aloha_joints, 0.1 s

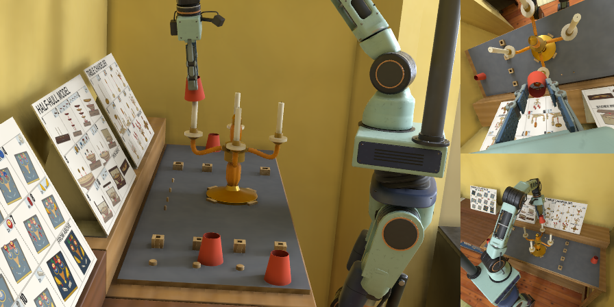R joints 8 34 32 79 -29 80 11, 561 54 1150, -4 -22 -97, -27 94 -21, 44. Torso joints 439. Base. Camera 8 1759 1418, 24 -94 -26, -96 -26 6
[0.147, 0.588, 0.551, 1.374, -0.503, 1.399, 0.198, 0.32, 0.439, 0.000, 0.000, 0.000]

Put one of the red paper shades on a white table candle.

[0.264, 0.546, 0.591, 1.443, -0.402, 1.295, 0.117, 0.31, 0.439, 0.000, 0.000, 0.000]
